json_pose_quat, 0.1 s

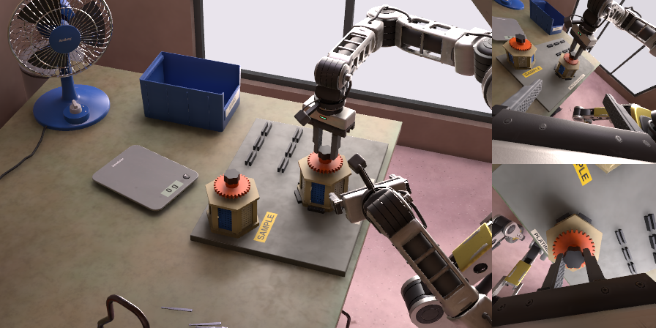R 410 -230 851, 0 0 -100, 74 -68 0, 33. L 406 69 987, -4 -87 -50, -98 -7 21, 110. Base. Camera 774 1216 2006, -10 -77 -63, -99 13 -1
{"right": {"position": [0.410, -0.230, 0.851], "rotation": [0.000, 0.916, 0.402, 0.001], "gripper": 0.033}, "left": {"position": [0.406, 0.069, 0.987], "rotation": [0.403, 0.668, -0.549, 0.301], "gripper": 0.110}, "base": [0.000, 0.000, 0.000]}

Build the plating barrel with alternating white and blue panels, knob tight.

{"right": {"position": [0.411, -0.229, 0.849], "rotation": [0.000, 0.986, 0.164, 0.001], "gripper": 0.000}, "left": {"position": [0.407, 0.069, 0.987]}}
